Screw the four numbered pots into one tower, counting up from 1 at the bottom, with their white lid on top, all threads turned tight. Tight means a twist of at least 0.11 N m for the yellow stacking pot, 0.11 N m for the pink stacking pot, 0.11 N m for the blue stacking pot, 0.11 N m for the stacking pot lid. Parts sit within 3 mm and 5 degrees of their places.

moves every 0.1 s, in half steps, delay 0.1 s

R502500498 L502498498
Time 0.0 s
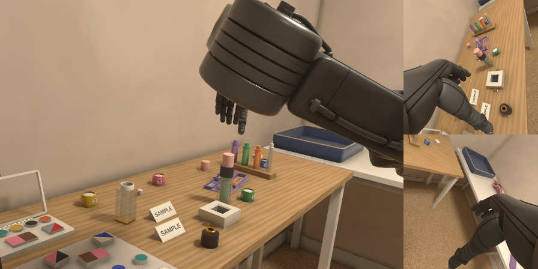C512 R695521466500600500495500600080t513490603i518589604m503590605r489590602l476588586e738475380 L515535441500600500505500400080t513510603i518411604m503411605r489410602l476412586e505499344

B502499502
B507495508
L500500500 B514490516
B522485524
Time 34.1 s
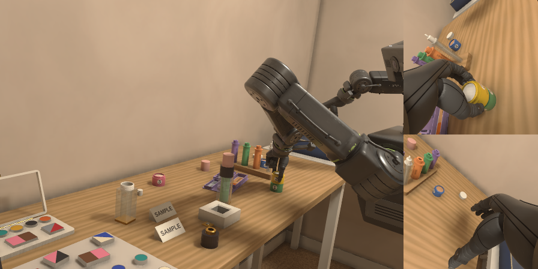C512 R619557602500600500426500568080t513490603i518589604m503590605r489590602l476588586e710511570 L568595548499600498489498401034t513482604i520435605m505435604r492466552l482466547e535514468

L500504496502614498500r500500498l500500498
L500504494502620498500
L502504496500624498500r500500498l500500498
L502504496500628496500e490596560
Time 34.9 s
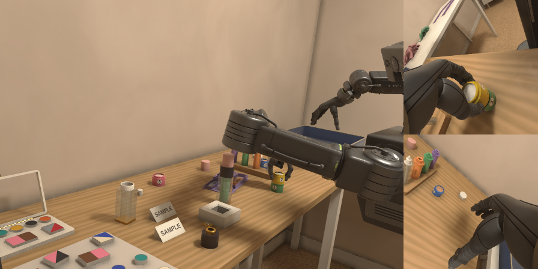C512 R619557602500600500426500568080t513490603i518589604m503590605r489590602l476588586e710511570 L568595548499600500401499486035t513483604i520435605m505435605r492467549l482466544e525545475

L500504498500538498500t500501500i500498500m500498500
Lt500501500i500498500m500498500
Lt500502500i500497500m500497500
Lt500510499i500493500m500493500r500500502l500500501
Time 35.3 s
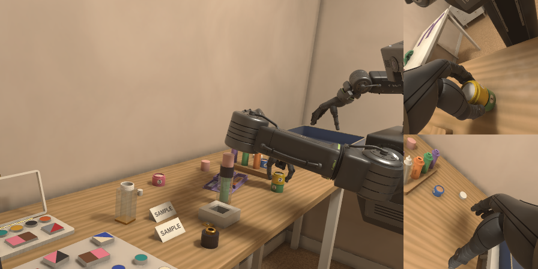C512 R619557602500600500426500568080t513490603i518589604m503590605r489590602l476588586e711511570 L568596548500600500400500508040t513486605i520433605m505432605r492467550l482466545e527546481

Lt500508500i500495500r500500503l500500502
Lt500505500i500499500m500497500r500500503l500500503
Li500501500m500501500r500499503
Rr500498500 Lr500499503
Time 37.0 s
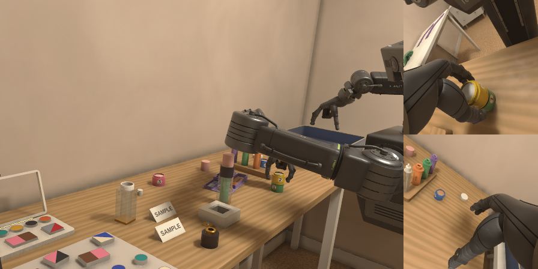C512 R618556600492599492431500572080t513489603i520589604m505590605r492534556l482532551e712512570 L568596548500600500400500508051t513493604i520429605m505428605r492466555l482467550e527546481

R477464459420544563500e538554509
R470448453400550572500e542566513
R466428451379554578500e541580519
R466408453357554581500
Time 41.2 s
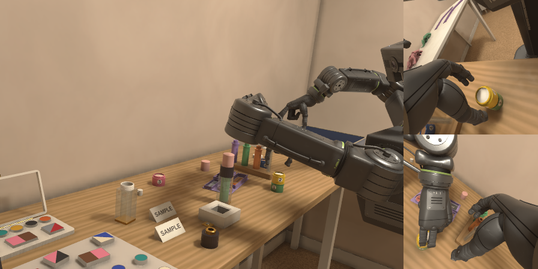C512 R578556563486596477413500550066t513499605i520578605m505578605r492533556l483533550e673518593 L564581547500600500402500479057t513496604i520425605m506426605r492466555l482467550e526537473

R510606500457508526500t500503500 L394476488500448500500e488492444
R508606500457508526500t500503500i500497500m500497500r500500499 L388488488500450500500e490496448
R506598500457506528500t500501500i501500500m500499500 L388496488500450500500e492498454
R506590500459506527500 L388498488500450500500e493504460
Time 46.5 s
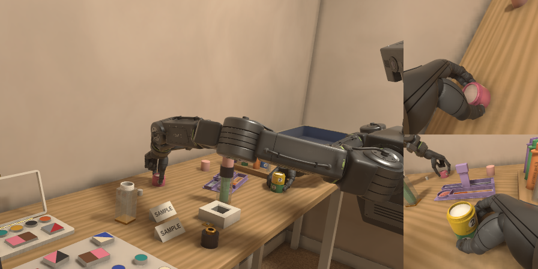C512 R569603548455562436418500557036t513516604i520564605m505565605r492534554l482533549e670564604 L471602540500600499530499405036t513485604i520436605m505436605r492466555l482467549e520546459

Rt501522494m500489497r500500498l501500498 Lt503467488i498519495m500518494r500500498l501500498
Rr500500498l500500498 Li498520495r500500498l500500498
Rr500500498l500500498 Lr500500498l500500498
hold
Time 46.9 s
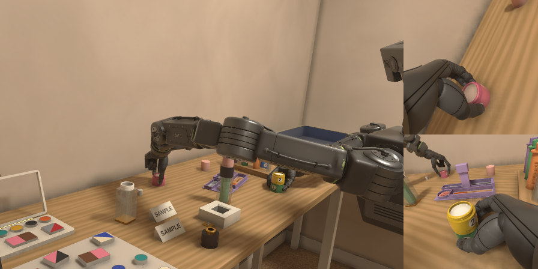C512 R569603548455562436418500557036t513516604i520564605m506565605r492534552l483533547e670564604 L471602540500600499530499405034t513484604i520437605m505436605r492467552l483467547e520546459

Rt502522494i499489498r500500498l500500498 Li498519495r500500498l500500498
L502488498500494502500e502484504
R502504500 L502468498500484502500
Rr500501498l500501499 L502442498500472500500r500499498l500499499
R502504500 L504416500500462500500e510450496
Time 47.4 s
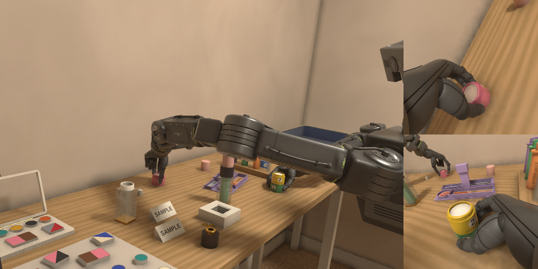C512 R569603548455562436418500557036t513516604i520564605m506565605r492533549l482533545e670564604 L471600539500600499533499405034t513484605i521437605m505437605r492467549l482467544e521544458

Rt501525492i498487497m499488496l500501499 L508398500500456500500e514446492
Rt501529491i498485497m499486496r499501499l500501499 L518386501500452500500e516442491
Rt502532488i498484496m499484495 L536388503500452500500e518442489
L560398506500452500500r499499499l500499499e522438487
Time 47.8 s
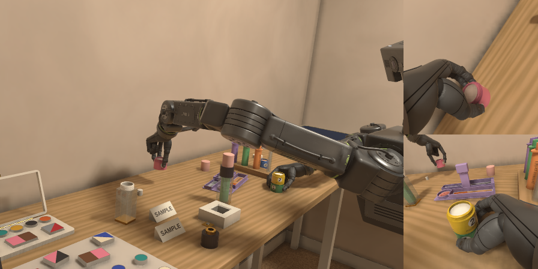C512 R569603548455562436418500557035t514516604i520564605m506564605r492535548l482534543e670564604 L472586539500600499553499415034t513484605i521437605m505437605r492466548l482466544e523535456

Rr500501499 L584418507500452500500e524438489
Rt502531489 L602442508500450500500e522448491
L616466510500450500500e522454499
L622482512500450500500
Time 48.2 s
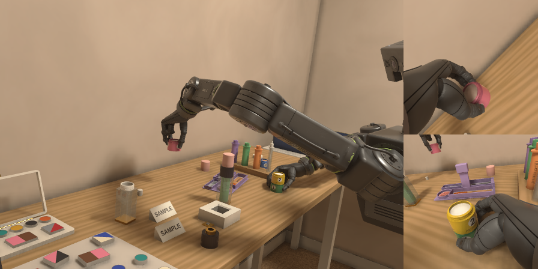C512 R569603548455562436418500557035t514516604i520564605m506564605r491536547l482535543e670564604 L483571540500600499574499433034t513484605i521437605m505437605r491465547l482465543e526525454

L626494512500452500500
L626498512500452498500e537444537
L628500510500452498500e544442548
L628500510500452498500e558434560
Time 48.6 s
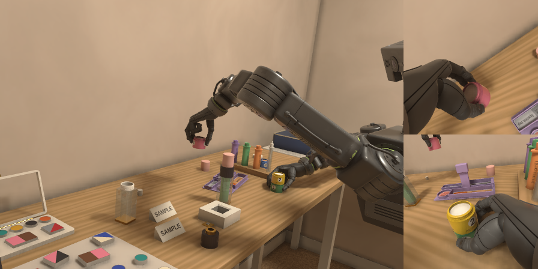C512 R569603548455562436418500557035t514516604i520564605m506564605r492536547l482535543e670564604 L503569542500600500590500456034t513484605i521437605m505437605r491465547l482465543e531517456

L628500510498452498500e576424569
L626502510498452498500e593422577
L628502510498450498500e607424580
L626502510498450498500e603442578
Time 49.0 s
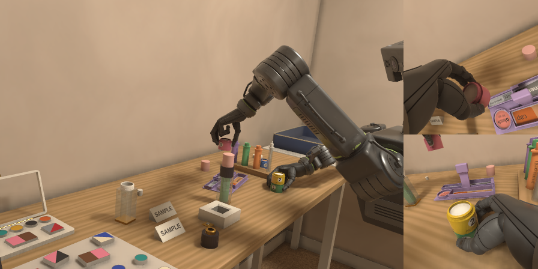C512 R569603548455562436418500557035t514516604i520564605m506564605r492536547l482535543e670564604 L523569544500600500598500482034t513484605i521437605m505437605r491465547l482465543e542505466

L626502510498450498500e597458577
L626502510500450498500e595470573
L626508510500452498500e599478573
L626516510500452498500e609484572
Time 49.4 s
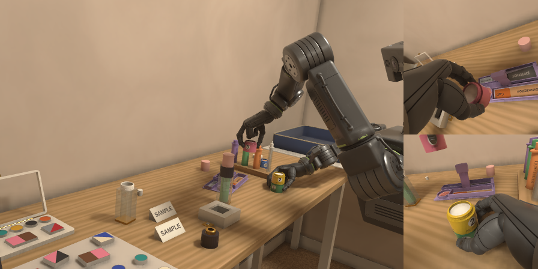C512 R569603549455562435418500557035t514516604i520564605m506564605r492536547l482535543e670564604 L544569546500600500600500510034t513484605i521437605m505437605r491465547l482465543e559497478

L616530508498452498500e609494572
L598546507498450496500e595508571
Rt501531489m498485496 L572558505500454496500e570520566
L546560502500458496500e542528557
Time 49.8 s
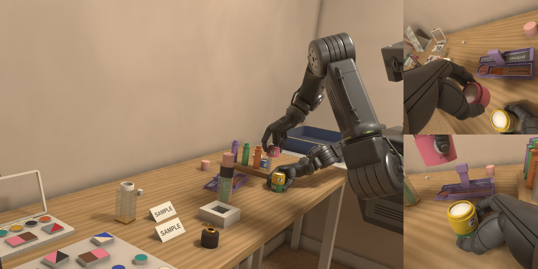C512 R569603549455562435418500557035t514516604i520564605m506564605r492536547l482535543e670564604 L563573547499600500593501536034t513484605i521437605m505437605r491465547l482465543e576495489

L524548501500468498500
L510530498
hold
hold
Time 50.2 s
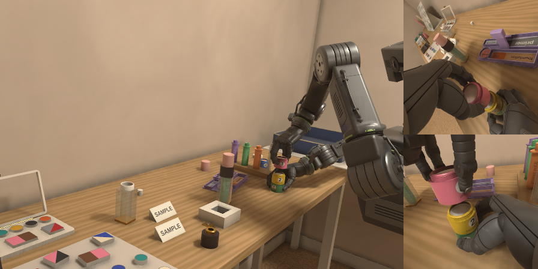C512 R569603549455562435418499557035t513516604i520564605m505564605r492536547l482535543e670564604 L568581548500600500584500554034t513484605i521437605m505437605r491465547l482465543e582498497

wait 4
L498500498
hold
hold
L498512498502504500500e486506504
L498524500502508500500e476514509
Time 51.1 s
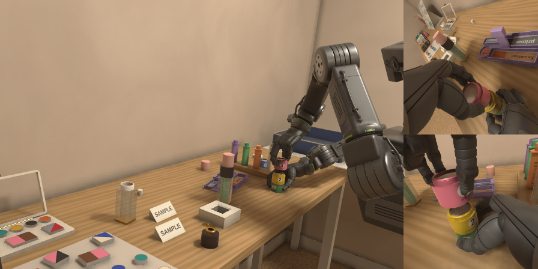C512 R569603549455562436418499557035t513516604i520564605m505564605r492536547l482535543e670564604 L568582548500600500584500555034t513484605i521437605m505437605r491465547l482465543e581499497

L498530500500510500500e470516509
L500526498500514500500e470514507
L502516498500528500500e460510495
L504506498500550500500e441508482
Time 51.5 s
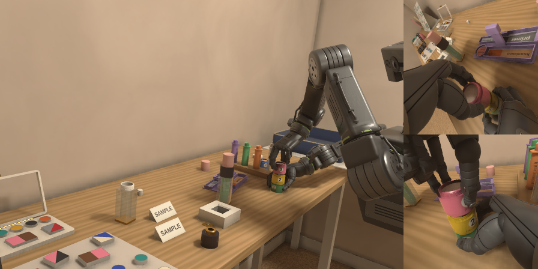C512 R569603549455562436418499557035t513516604i520564605m505564605r492536547l482535543e670564604 L568586548500600500586500551034t513484605i521437605m505437605r491465547l482465543e577501498

Rt500531489i499484496 L504502498500580500500e411516467
L504502498502606500500e420500451
L502502498502624500500e432488434
L500502498502634500500
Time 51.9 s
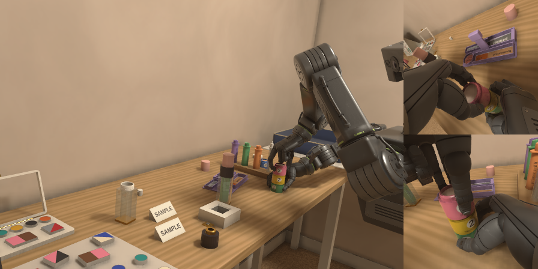C512 R569603549455562436418499557035t513516604i520564605m505564605r492536547l482535543e670564604 L568587548500600499599500515034t513484604i521437605m505437605r491465547l482465543e566502494

L500502498500640500500e387526414
L498500498500644500500e363554407
L496500500500644500500
L494500500502644500500
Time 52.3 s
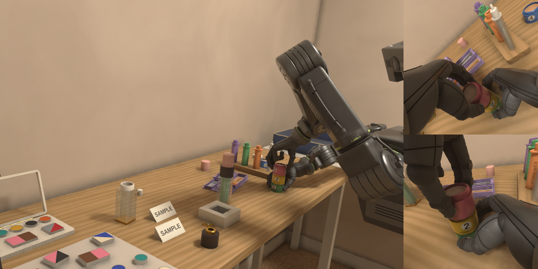C512 R569603549455562436418499557035t513517604i520564605m505565605r492536547l482535543e670564604 L569587548501600499582499442034t512484604i521437605m505437605r491465547l482465543e551504481

L496500500502642500500e415560409
L498500498502642500500
L498500500504638500500e434582444
L500500500504634500500e429614466
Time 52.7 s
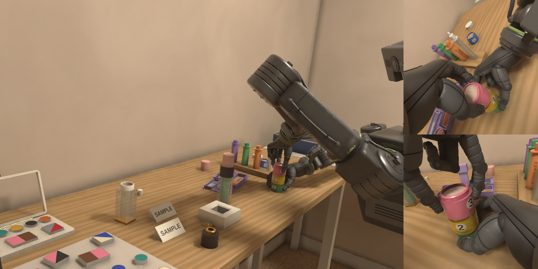C512 R569603549455562436418500557035t513516604i520564605m505564605r492536547l482535543e670564604 L568587548500600498515498401034t513484605i521438605m505437605r491465547l482465543e535513466

L500500498504634498500
L500500498502638498500t502470490i497515496m500514495r500499500
L502500498502642496500t501487498i499506499m500506499
L500500498502644496500t500501500i501500500m500499500r500501500e493592574
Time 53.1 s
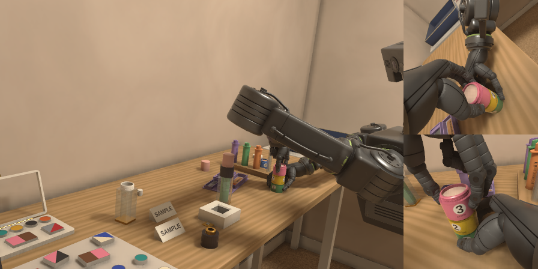C512 R569603549455562436418499557035t513516604i520564605m505564605r492536547l482535543e670564604 L568587548498600498443498418034t513484605i520438605m505437605r491465547l482465543e525532463

L500502500502628496500t499501500i501499500r500501500
L500502500500604496500t499502500i500499500m500499500e517532573
L502500498500552498500t499502500i499499500m500498500
L502498498500496498500t500505500i499497500m500496500e502488498
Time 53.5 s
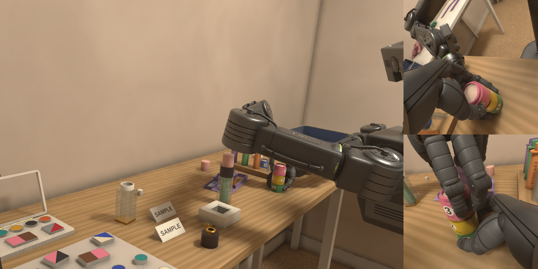C512 R569603549455562436418499557035t513516604i520564605m505564605r492536547l482535543e670564604 L568587548499600500403499476039t513487605i521435605m505435605r491465547l482465543e525544475

L502498496500438500500t500507500i499492500m500491500r500500503l501502502e492468456
L502498498500396500500t500505500i500493500m500494500l500501504
L500496498500370500500i500497500m500498500r500501506l500501503
L500496498502362498500l500500502e518400433
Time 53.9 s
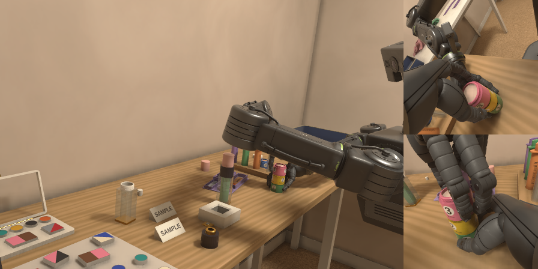C512 R569603549455562436418500557035t513516604i520564605m505564605r492536547l482535543e670564604 L568587548499600499409498458052t513493605i520428605m505428605r491466549l482467545e524540471

L500496498504364498500r500500502l500500503
L500496498504370498500t500499500r500500502
L500496498502372498500e572378509
L500496500502372498500r500500502l501500501
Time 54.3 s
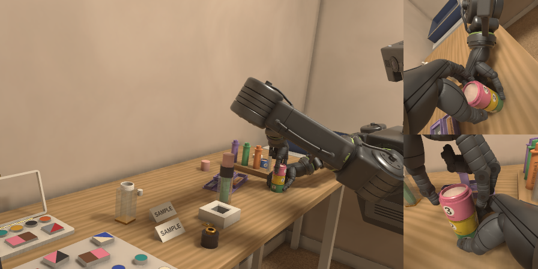C512 R569603549455562436418499557035t513516604i520564605m505564605r492536547l482535543e670564604 L568587548499600499464498407052t513493605i520428605m505429605r492466553l481467548e529522463

L502498500502368500500l501500501
L502498500504362502500
L504498500504358502500e581452589
L504498500502356502500
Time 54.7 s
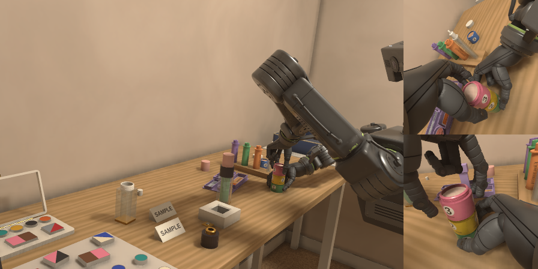C512 R569603549455562436418500557035t513516604i520564605m505564605r492536547l482535543e670564604 L568587548501600498535498406051t513492605i520428605m505429605r492466555l482467550e540508469

L504498500500356502500e596470601
L506500498500358502500e612472598
L506500498500360502500t500499500i500501500m501501500e591494593
L504498498498362502500t500489499i499506500m500506499r500500499l500500499e585504583
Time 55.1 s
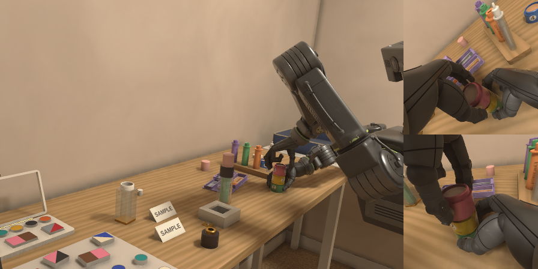C512 R569603549455562436418500557035t513516604i520564605m505564605r492536547l482535543e670564604 L568587548502600500592498461051t513492605i520428605m505429605r492466555l482467550e555503484

L502498498498374500500t500497500i500504500m500504500r500500501l500500501e582506569
L500500498498394500500t500492499i500505499m500505499r500500499l500501500e586500553
L500498498500424500500t500502500i501500500m500500501r500500501l500500501e571496538
Li500499500m500499500
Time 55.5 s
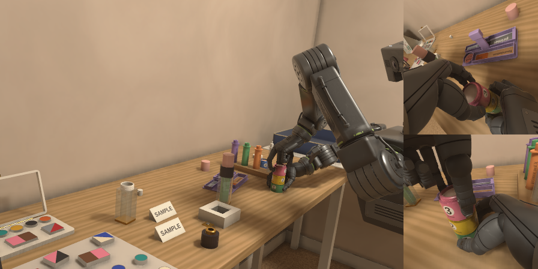C512 R569603549455562435418500557035t513516604i520564605m505564605r492536547l482535543e670564604 L568587548501600500595499532041t513487604i520433605m505434605r492466555l482467550e569502496

L500498500500482500500t500503500
L500500498
L500500498
hold
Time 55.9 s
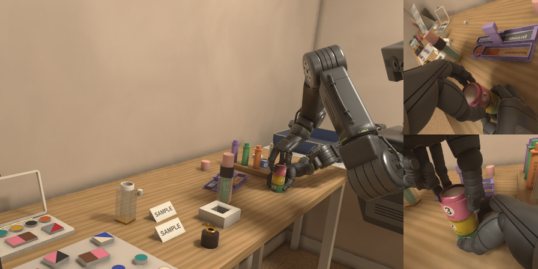C512 R569603549455562435418500557035t513516604i520564605m505565605r492536547l482535543e670564604 L568587548500600501587499549044t512489604i520433605m505433605r492466556l482467550e574502498

L500500498500502500500t500497500i500502500m500502500
Rt502531488m500486496 L500500498500518500500t500495500i500505500m500505500e484502493
L502500496500542500500t500495500e461504483
L502500496500576500500t500495500i500505500m500502500e425510469
L504498498500602500500t500495500i500502500m500502500r500500499e428498452
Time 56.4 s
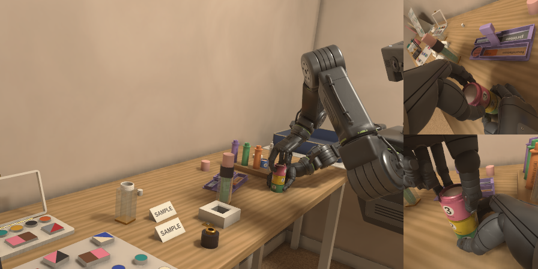C512 R569603549455562435418500557035t513516604i520564605m506564605r492536547l482535543e670564604 L568587548500600500591500542038t513487604i520436605m505435605r492466556l482467550e572502497

L502498498500622500500t501482497i499509499m500508498r500500498l500500498e436488436
L502498498502634500500t502470491i498515497m500514496r500500497l501500498
L500498496500638500500t502467488i498517495m500517494l501500498e395518414
L496498496500640500500t502466488i498519495m500518494r500500498l501500498
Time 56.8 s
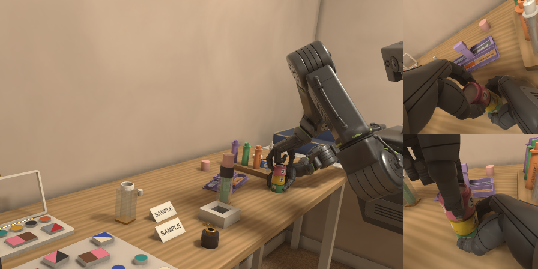C512 R569603549455562436418500557035t513517604i520564605m506565605r492536547l482535543e670564604 L568587548500600500598499480035t513484605i520437606m505436605r492466554l482467549e561501488

L494498498502642500500r500500498
L494498500502642500500r500500498l500500498
L498498500502642500500t502468489i498516496m499516495r500500498l500500498e415556411
L498498500502640500500t501472491i498514497m499514496r500500498
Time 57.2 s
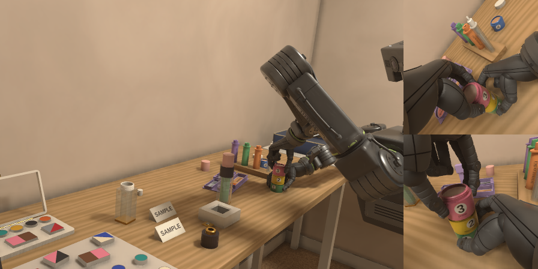C512 R569603549455562436418500557035t513517604i520564605m506565605r492536547l482535543e670564604 L568587548501600499554499416034t513484605i520438605m505437605r492466552l482467547e543508473

L500498500502636500500t501475492i498512497m500512496r500500498l500500498e430578444
L500498500504632498500t500478494i499511498m500511497r500500498e423614465
L500498500502632498500t500479495r500499498l500499498
L500498498502636496500t500478494m500511497
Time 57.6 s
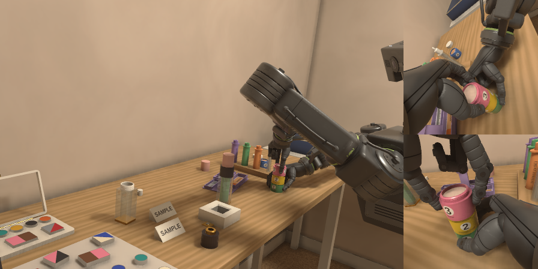C512 R569603549455562436418500557035t513517604i520564605m506565605r492536547l482535543e670564604 L569587548499600498479498402035t513485605i520437605m505437605r492467549l482467544e531519463

L500498498500642496500
L500498498500644494500t500480495i498510498m500510497r500499499e490594570
L500498498500630494500t500491499i499504499m500505499
L500498498500606494500t500501500i500501500m499500500r500501500e517534575
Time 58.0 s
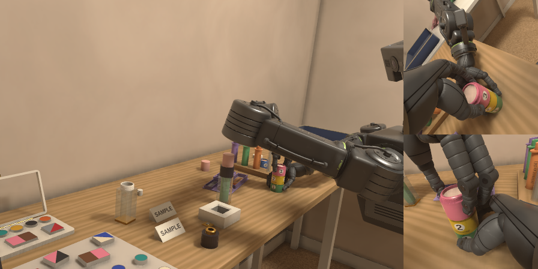C512 R569603549455562436418500557035t513517604i520564605m506565605r492536547l482535543e670564604 L568588548497600499416497445035t513485605i521437605m505437605r492466548l482466543e524539468

L502498500500556496500t500501500i500499500m500499500r500501501
L504498500500500498500t499502500i500499500m500498500
L504498498498442500500t499502500i500498500m500498500
L504498496498400500500t499504500i500497500m500496500e490456432
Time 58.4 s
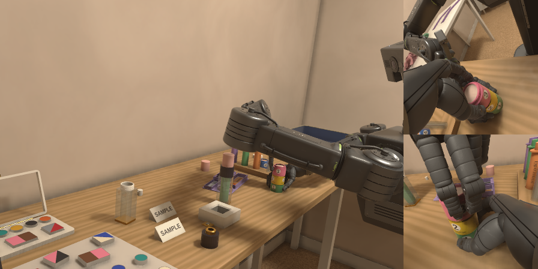C512 R569603549455562436418500557035t513517604i520564605m506565605r492536547l482535543e670564604 L568588548500600500401500483039t514487605i521435606m505435605r492466548l482466543e525543476

L502498496500374500500t500507500i500493500m500493500r500500502l500500502
L500496498502362498500t500505500i500495500m501496500r500499504l500501503e518396431
L498496498504362498500t500502500i499497500r500500504l500501505
L498496500504368498500r500501503
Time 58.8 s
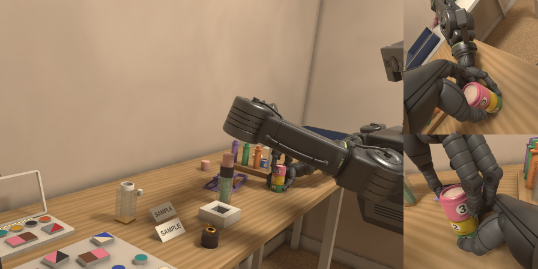C512 R569603549455562436418500557035t513517604i520564605m506565605r492536547l482535543e670564604 L568588548498600498430498428051t513493605i521430606m505429605r492466550l482466545e525534465

L500498498502372498500r500501503l500500503e572378507
L500498500502372498500e565412530
L500498500502368498500r500499502l501500501
L500498500504362500500
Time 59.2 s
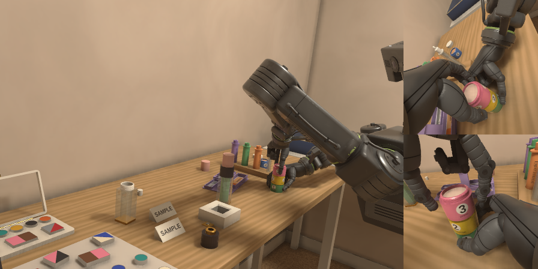C512 R569603549455562436418500557035t513517604i520564605m506565605r492536547l482535543e670564604 L568588548500600498497498400051t513493605i520429606m506429605r492467554l482467549e535513464

L502498500504358502500e577452589
L504498498502356504500
L506498498500356504500e606460602
L506500498498358502500e614470598
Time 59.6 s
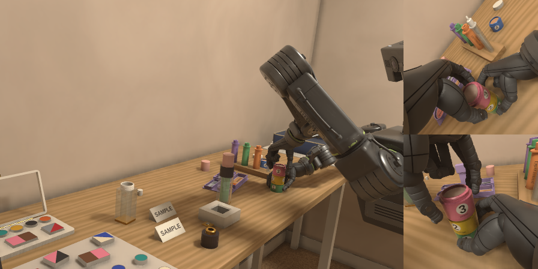C512 R569603549455562436418500557035t513517604i520564605m506565605r492536547l482535543e670564604 L568588548502600500568499427051t513493605i520429606m506429605r492466555l483467550e546506476

Rt502531489i498483496 L506498498500358502500e593492593
L504498498498362502500t500493500i500503500m500504500e581506583
L502500498498372500500t500500499i500501500m500501500e583506571
L500500498498394500500t500499500i500501500m500502500e584500555
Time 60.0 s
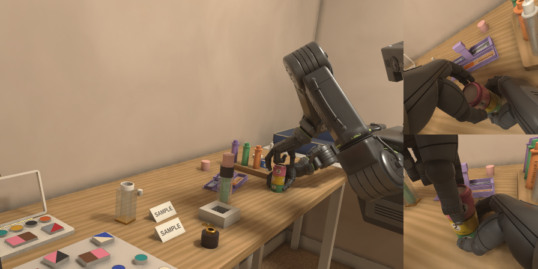C512 R569603549455562436418500557035t513517604i520564605m506565605r492536547l482535543e670564604 L568587548501600501600499497049t513492605i520429606m506430606r492466555l483467550e561503491

L500498498500420500500t501487498i500508499m500508498r500500499l500500499e573496539
L500498498500454500500t500499500i501500500m500501500r499500500l500500501
Lt500501500i500501500m500499500
L500500498500494500500i500498500r500500501
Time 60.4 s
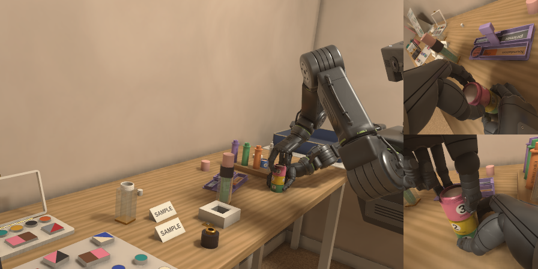C512 R569603549455562435418500557035t513517604i520564605m506565605r492536547l482535543e670564604 L568587548500600501588499547039t513486604i520434605m506435605r492466555l482467549e573502498

hold
hold
L502498498500522500500t500498500i500502500m500502500e484502493
L502498498500546500500t500495500i500505500m500505500e459504481
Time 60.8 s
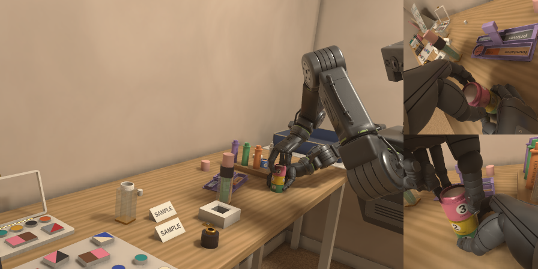C512 R569603549455562436418500557035t513517604i520564605m506565605r492536547l482535543e670564604 L568588548500600500587499549044t513489604i520432605m506432605r492466556l482467550e574502498

L502500496500580500500t500495500e423510467
L502500496500604500500t500495500i500501500m499500500e430496450
L502500498502624500500t500494499i500503499m500503499l500500499
L502498498502634500500t501482496i499509498m500509497r500500498l500500498
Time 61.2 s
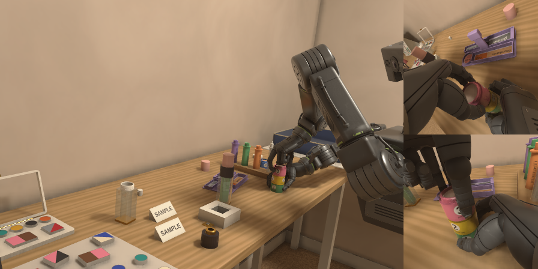C512 R569603549455562436418500557035t513517604i520564605m506565605r492536547l482535543e670564604 L568588548501600500599500515038t513486605i520435605m505435605r492466556l482467550e565503494

L500498498500640500500t502470491i498516497m500516495e395520414
L496498498500640500500t503468489i498517497m500517495r500500497l500500498
L496498500502642500500t503467488i498518496m500517495l501500498
L496498500502642500500r500500498
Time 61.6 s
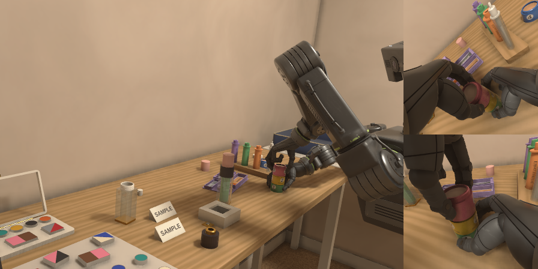C512 R569603549455562436418500557035t514517604i520564605m506565605r492536547l482535543e670564604 L568588548501600499581499442034t513484604i520437605m505437605r492466554l482467548e551504481

L498498500502642500500r500500498l501500498e417554413
L498498500502638500500r500500498l500500498
L500496500504634500500t502469489i499516496m499515495r500500498l500500498e432578446
L500496500504628500500t502472491i499514497m499514496r500500498l500500498e427612467
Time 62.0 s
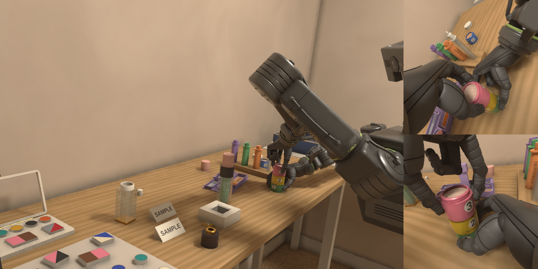C512 R569603549455562436418500557035t514517604i520564605m506565605r492536547l482535543e670564604 L568588548500600498514498401034t513484604i520437605m505437605r492466551l483467546e536512467

L500498498504630498500t502474492m500513496r500500498
L502498498502634498500t502476493i498513497m500512496
L502498498500640498500t501477494i498512498r499499498l500499499
L502498498500644496500t501479495i499511498m500510497e490590570
